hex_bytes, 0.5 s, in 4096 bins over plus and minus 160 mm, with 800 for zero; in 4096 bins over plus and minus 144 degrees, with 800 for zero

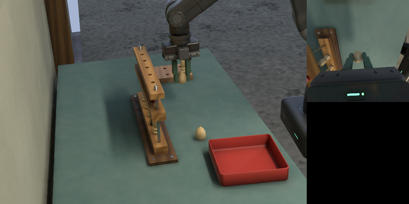R 50 646 1469, 0 100 0, 98 0 20, 28. Base. Camera 736, -3 44 90, 100 6 0

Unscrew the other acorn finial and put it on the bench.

7F8807B3C7FE7FF815DAF800800800
